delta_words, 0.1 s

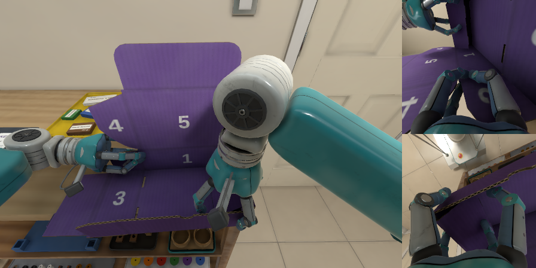R 48 295 161, -3 100 1, -39 -2 92, 77, tips 0 -49 123, 48 0 124, 0 42 123, -49 0 123. L -140 288 266, 98 19 11, -8 77 -63, 2, tips 0 8 121, 8 0 122, 0 -7 122, -6 0 122. Base. Head 0 40. Camera 349, 0 65 76, 100 0 0

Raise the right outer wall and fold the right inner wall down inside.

R down 2 tipnear 1 tipright 2 open 3t500500500i500500500m500504500r503500500 L right 0 tipaway 0 close 2t500477481i466500468m500535467r535500465 B500500500
